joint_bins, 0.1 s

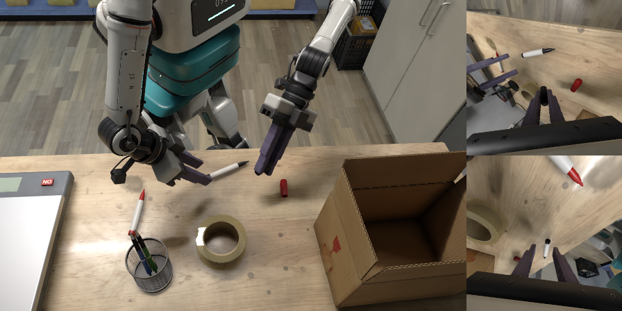R joints 145 7 140 127 66 59 19, 349 -293 61, 23 54 -81, -92 39 -1, 44. L joints 98 6 -101 86 -77 38 -130, 467 -202 93, 10 -67 -74, 46 69 -56, 17. Torso joints 324. Camera 694 -613 748, -37 48 -80, 76 65 4

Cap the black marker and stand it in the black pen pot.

127 122 128 131 133 129 126 89 115 134 138 125 143 127 121 0 129
